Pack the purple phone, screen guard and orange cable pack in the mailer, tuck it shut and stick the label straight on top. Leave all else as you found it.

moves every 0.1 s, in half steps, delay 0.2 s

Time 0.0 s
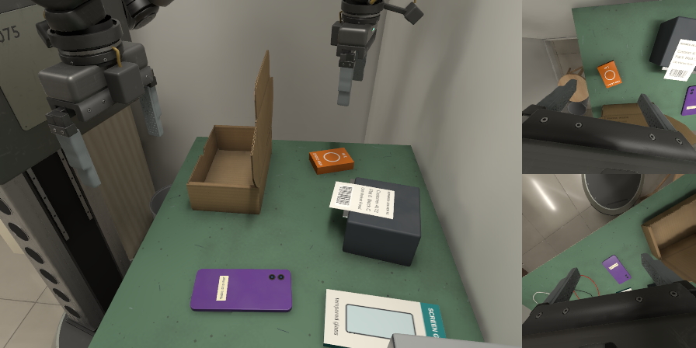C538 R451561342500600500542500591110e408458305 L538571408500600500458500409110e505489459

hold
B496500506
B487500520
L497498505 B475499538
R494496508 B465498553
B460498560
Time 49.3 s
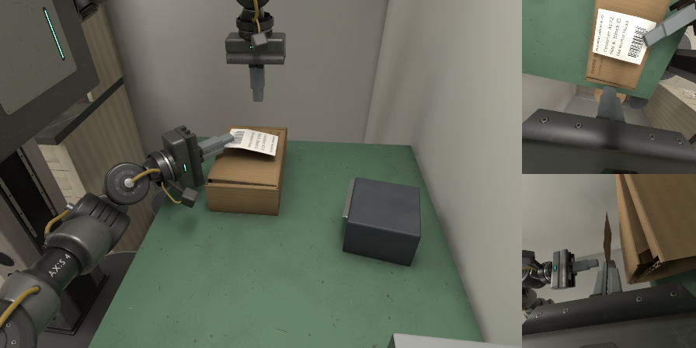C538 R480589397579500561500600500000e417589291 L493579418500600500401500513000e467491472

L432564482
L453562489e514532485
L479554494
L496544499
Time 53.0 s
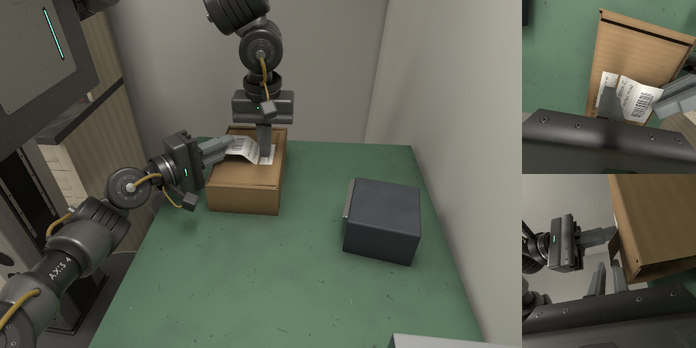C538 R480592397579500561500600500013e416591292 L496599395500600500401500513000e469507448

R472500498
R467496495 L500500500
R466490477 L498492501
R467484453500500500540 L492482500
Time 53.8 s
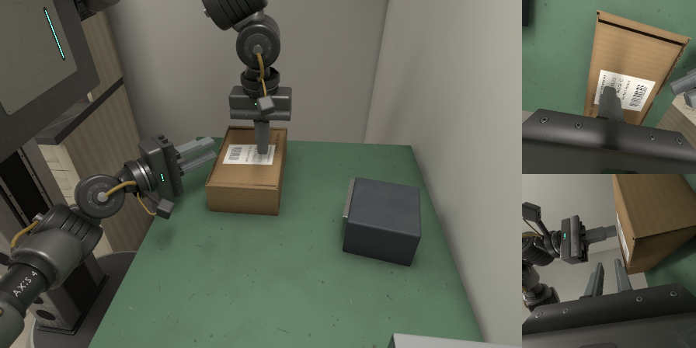C538 R470589388579500561500600500027e407589283 L493596395500600500401500513000e469505449

R493498400500498500540 L496522501
R497500426500500500540 L501508502
R499500461500500500527 L499490502
L492480502
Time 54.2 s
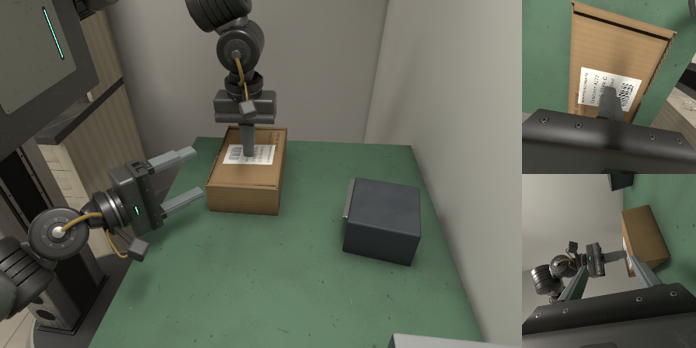C538 R467586364579500561500600500083e391571265 L487599396500600500401500513000e470505451

R500500500 L472480504
L454492507
L460510506
L480524502
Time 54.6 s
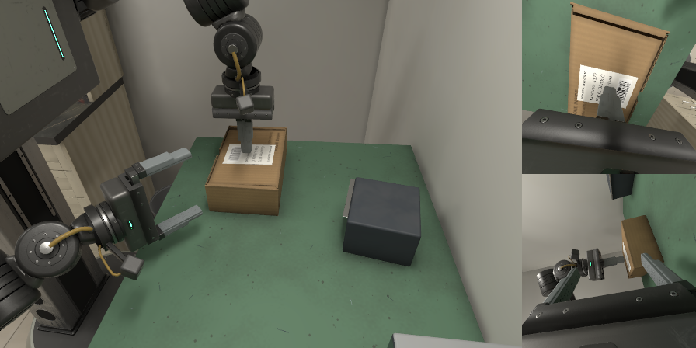C538 R467586359579500561500600500110e387568262 L485596397500600500401500513000e469503453

L494522500
hold
hold
hold
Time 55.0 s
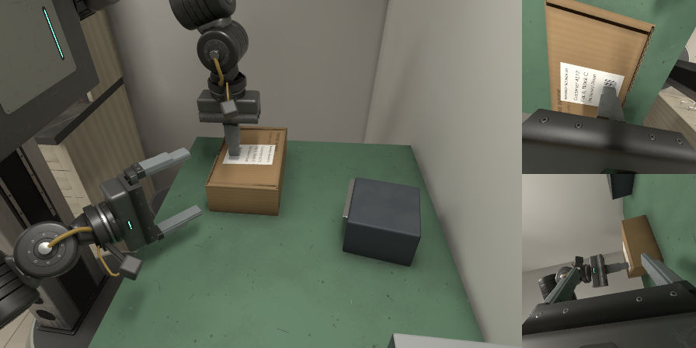C538 R467586359579500561500600500110e387568262 L480599397500600500401500513000e470505454

L501468504500500500540
L504434513500500500540e485450519
L510414541500500500540
L515416571500500500540
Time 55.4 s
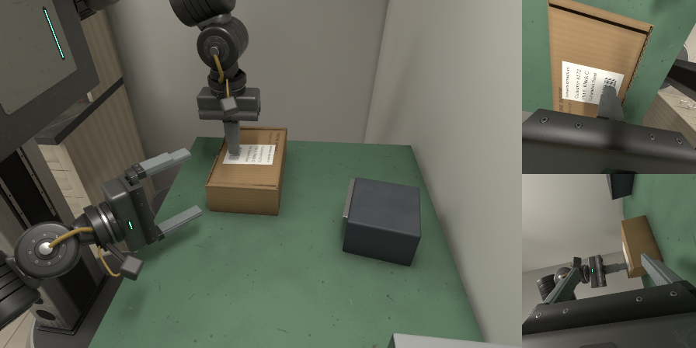C538 R467587359579500561500600500110e387568262 L480595398500600500401500513005e470504454

L521420592500500500540
L524422597500500500540
L520436582501500502540
L514452561501500502540e480466552
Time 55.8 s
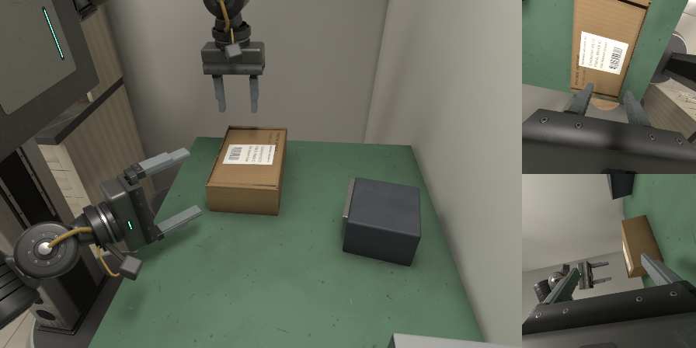C538 R467586359579500561500600500110e387568262 L483579412501600500401501513062e467492467

L505474532
L503490512
hold
hold
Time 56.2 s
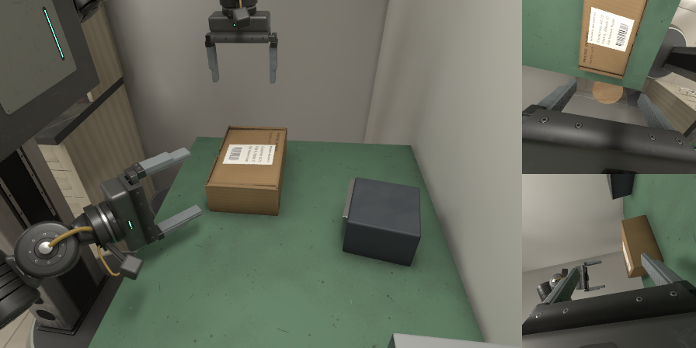C538 R467586359579500561500600500110e387568262 L486570423500600499401500513109e463485479

hold
L509516474500500500460
L519536444500500500460
L531556416500500500460
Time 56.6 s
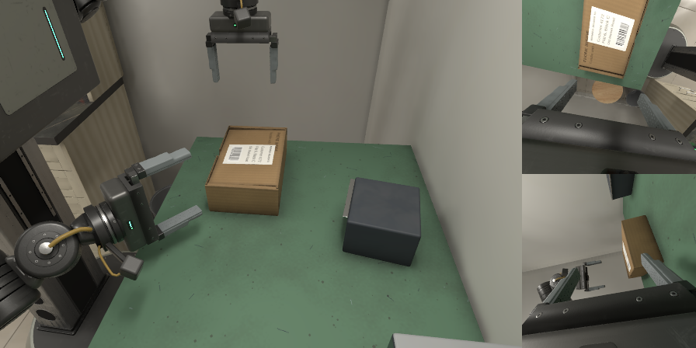C538 R467586359579500561500600500110e387568262 L486571422500600500401500513109e463485479

L538564401500500500460
L536568404499500498460
L532570418499500498460
R499498502 L522570446499500498460
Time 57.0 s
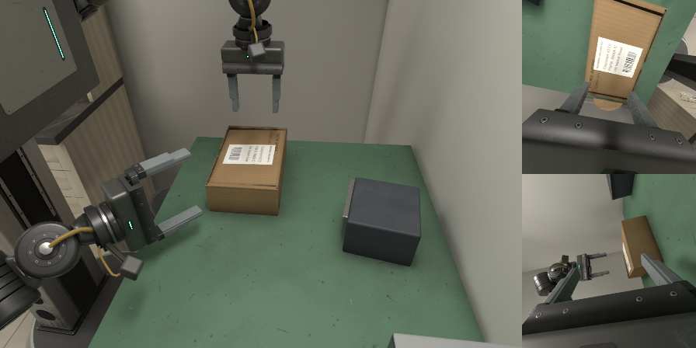C538 R467587359579500561500600500110e387568262 L492582406499600500401499513063e467493463

L512568476499500498460
L504558493
L501544502e507522496
L499524502
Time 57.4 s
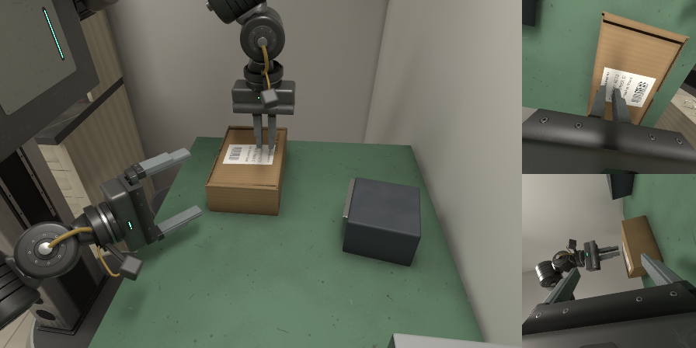C538 R467586359579500561500600500110e387568262 L496596396500600500401500513005e469504449

L498508501
L496496501
L490486501
L468484505
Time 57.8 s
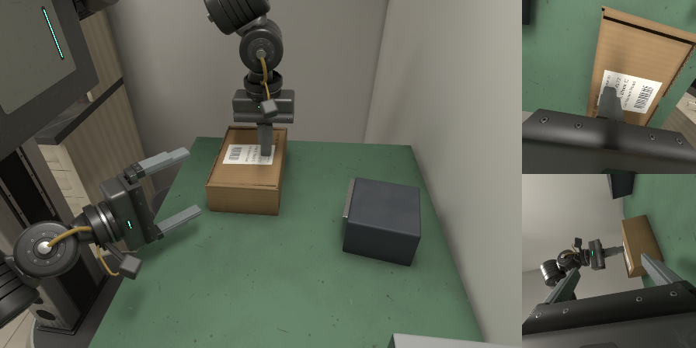C538 R466586359579500561500600500110e387568262 L496599396501600500401501513000e469507449

L448490507
L456510507
L478524504
L494522502
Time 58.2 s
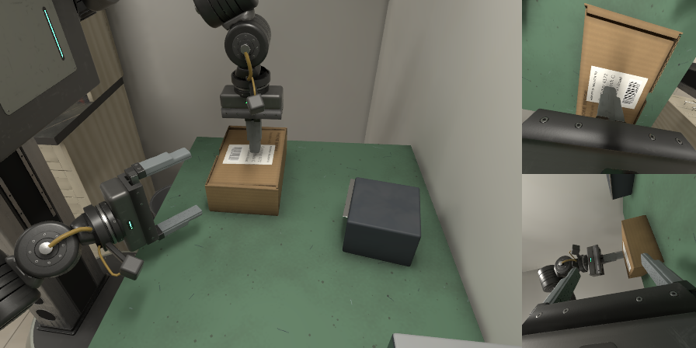C538 R467586359579500561500600500110e387568262 L489597397501600500401501513000e469504451

L500508500
L498496501
L492484500
L472482504
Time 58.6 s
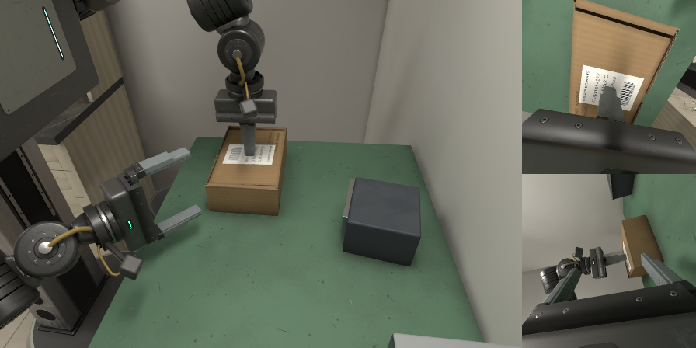C538 R466586359579500561500600500110e387568262 L488599397501600500401501513000e470506452

L452490506
L458512506
L480526504
L496524501
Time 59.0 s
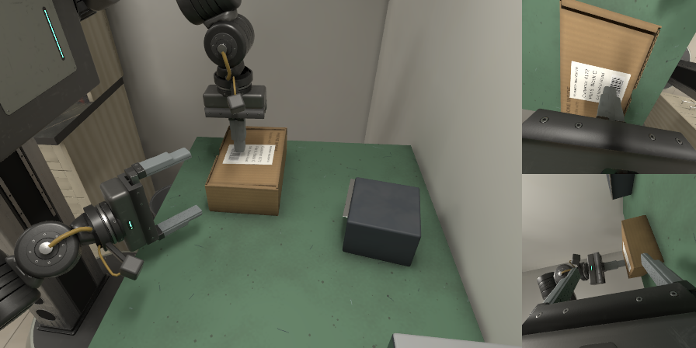C538 R467586359579500561500600500110e387568262 L481597398501600500401501513000e470504454

hold
hold
L501474502e490476503
L503440510501500502540e484452515
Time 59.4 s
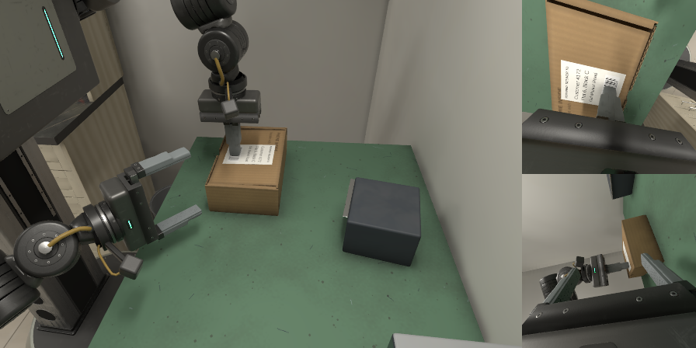C538 R466586359579500561500600500110e387568262 L480599398501600500401501513000e471505455

L509414537500500500540
L513412567500500500540
L521414592500500500540
L524418597501500502540
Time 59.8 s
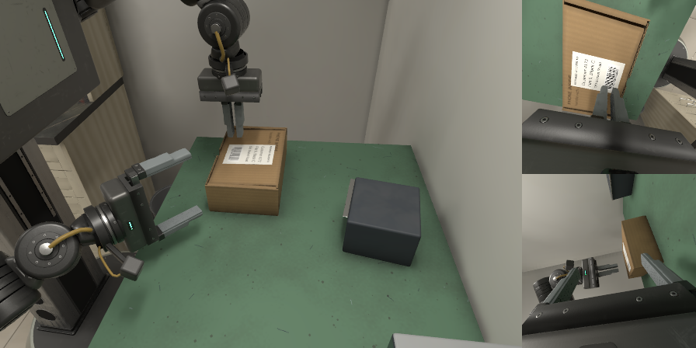C538 R467586359579500561500600500110e387568262 L481588403501600500401501513015e468498458

L520434582501500502540
L513452559500500500540
L505474532500500500540e487478527
L501490512500500500530e493488506
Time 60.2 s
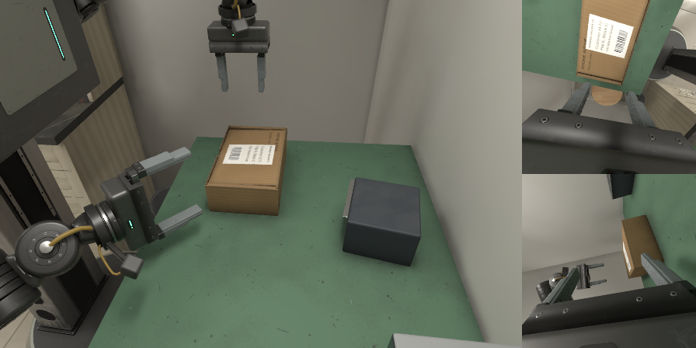C538 R467586359579500561500600500110e387568262 L485573420500600499401500513072e465488476

hold
hold
hold
L500500500
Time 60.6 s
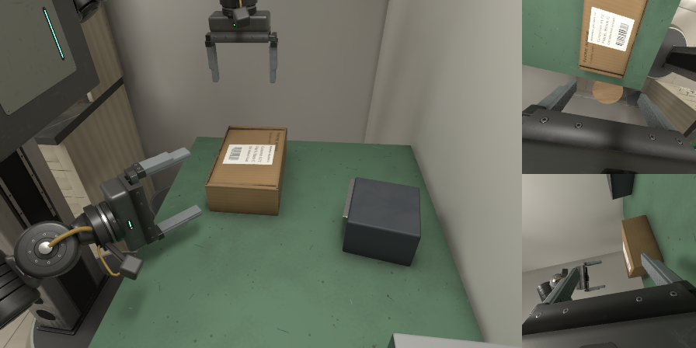C538 R467586359579500561500600500110e387568262 L486570423500600499401500513110e464485480

hold
hold
hold
hold
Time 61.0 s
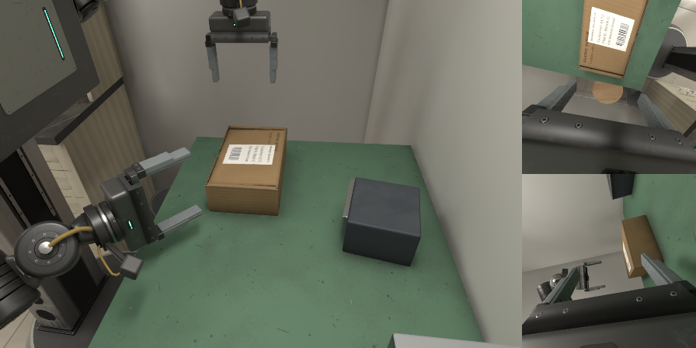C538 R467586359579500561500600500110e387568262 L486570423500600499401500513110e464485480

hold
hold
hold
hold
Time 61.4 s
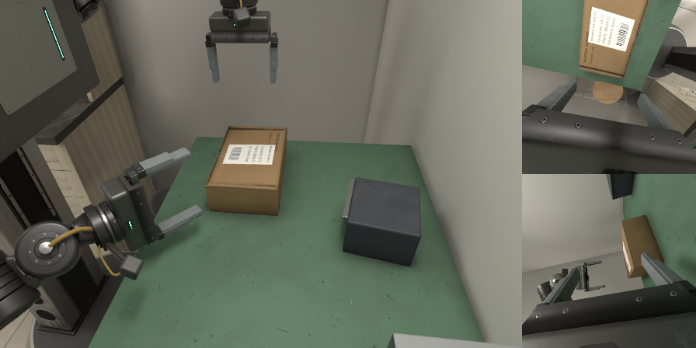C538 R467586359579500561500600500110e387568262 L486570423500600499401500513110e464485480

done
